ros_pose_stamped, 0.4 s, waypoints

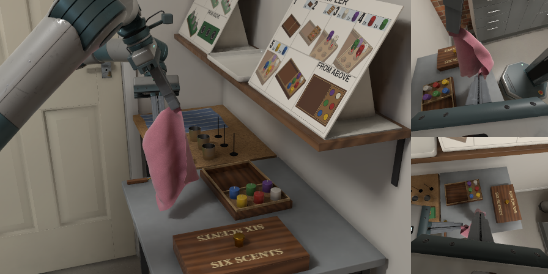R 593 26 342, 42 -9 -90, -26 -96 -3, 2. L 573 115 229, -9 -66 -75, -99 13 0, 2. Base. Camera 325 -1124 751, 27 88 -39, 95 -30 -1
right_pose: {position: {x: 0.5931, y: 0.0265, z: 0.3424}, orientation: {x: 0.967, y: -0.133, z: 0.218, w: 0.014}}
right_gripper: {position: 0.0020}
left_pose: {position: {x: 0.5731, y: 0.1145, z: 0.2289}, orientation: {x: 0.615, y: -0.703, z: 0.234, w: 0.270}}
left_gripper: {position: 0.0017}
base: {forward: 0.0000, left: 0.0000, turn_left: 0.000}

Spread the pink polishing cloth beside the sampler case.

right_pose: {position: {x: 0.5770, y: 0.0052, z: 0.3083}, orientation: {x: 0.897, y: -0.429, z: 0.099, w: 0.032}}
right_gripper: {position: 0.0034}
left_pose: {position: {x: 0.5642, y: 0.1497, z: 0.2587}, orientation: {x: 0.677, y: -0.710, z: 0.132, w: 0.140}}
left_gripper: {position: 0.0000}
base: {forward: 0.0002, left: 0.0004, turn_left: 0.000}
